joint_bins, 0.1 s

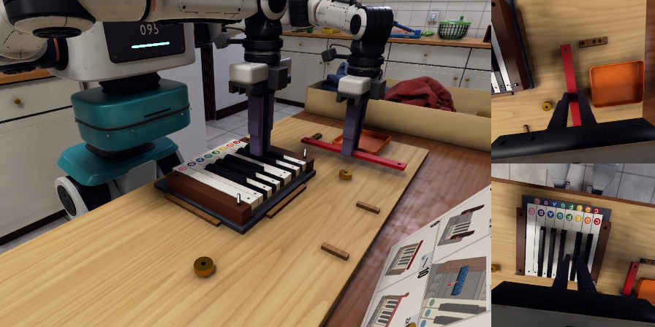R joints 105 9 -96 86 -75 88 -105, 445 12 892, 0 0 -100, 1 100 0, 16. L joints 102 31 -104 73 102 -85 41, 562 201 853, 0 0 -100, 0 100 0, 21. Torso joints 256. Base. Camera 767 -443 1145, -55 70 -46, 79 62 0

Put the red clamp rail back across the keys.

129 140 128 133 128 130 119 80 133 124 125 128 133 128 119 32 128 128 128 128
